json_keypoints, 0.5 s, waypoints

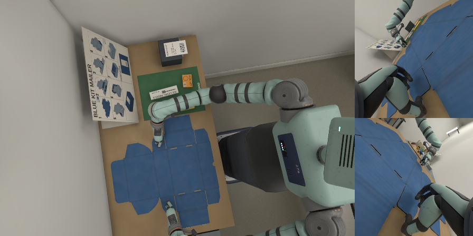R 578 -187 10, 16 10 -98, 16 98 13, 25, tips 13 13 90, 13 66 91, 5 36 62. L 579 164 8, 15 -10 -98, -15 98 -12, 26, tips 13 -13 90, 14 -66 92, 5 -37 62. Base. Camera 516 -93 1209, -5 -15 -99, -98 18 2
{"right": {"points": [559.2, -199.5, 127.7, 574.1, -209.6, 6.9, 581.6, -165.1, 12.7], "thumb": [13.1, 12.8, 90.5], "index": [13.4, 65.7, 91.3], "middle": [5.4, 36.1, 62.3]}, "left": {"points": [560.6, 176.2, 126.0, 575.6, 186.6, 5.2, 582.6, 141.6, 10.9], "thumb": [12.9, -12.7, 90.2], "index": [13.6, -65.9, 91.5], "middle": [5.2, -36.6, 62.4]}, "base": [0.0, 0.0, 0.000]}

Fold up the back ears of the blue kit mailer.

{"right": {"points": [557.8, -199.3, 114.8, 572.7, -209.5, -6.0, 580.3, -165.0, -0.3], "thumb": [13.1, 12.7, 90.4], "index": [12.6, 65.5, 91.8], "middle": [5.3, 36.0, 62.3]}, "left": {"points": [560.0, 176.7, 113.5, 575.0, 187.4, -7.3, 582.1, 142.3, -1.6], "thumb": [12.8, -12.7, 90.1], "index": [13.2, -66.2, 91.3], "middle": [5.2, -36.9, 62.8]}, "base": [0.0, -0.1, 0.000]}
